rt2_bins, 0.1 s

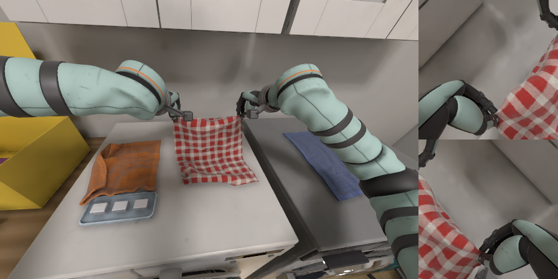R 628 -180 251, 34 6 -94, 93 16 34, 0, tips 13 37 102, 18 48 104, 3 47 103. L 628 29 251, 34 -6 -94, -92 16 -34, 0, tips 13 -35 103, 18 -46 105, 3 -46 104. Base. Head -8 22. Camera 246 -14 473, 76 -13 -63, -13 -99 4

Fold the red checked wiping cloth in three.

0 133 129 122 128 128 128 255 128 128 128 128 128 128 128 128 128 133 128 123 128 128 128 255 128 128 128 128 128 128 128 128 128 128 128 128 128 128
